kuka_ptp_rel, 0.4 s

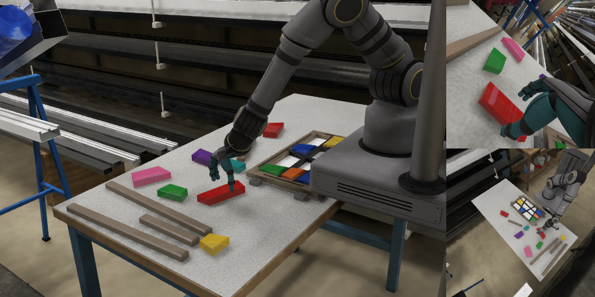R joints -73 38 -28 121 -61 19 125, 398 226 44, 0 0 -100, 96 -28 0, 60, tips 13 3 105, 17 75 105, 3 76 105. Torso joints 581. Base. Camera -272 1011 575, 59 -70 -39, -77 -63 -4

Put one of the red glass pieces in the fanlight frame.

PTP_REL {A1 -1.16, A2 4.30, A3 -0.99, A4 -1.28, A5 -0.64, A6 -2.02, A7 3.54}
GRIP(45.8)
SET_thumb({thumb_x 0.1, thumb_y 4.2, thumb_z 0.0})
SET_index({index_x 1.0, index_y -6.2, index_z 0.0})
SET_middle({middle_x 0.0, middle_y -5.5, middle_z 0.0})
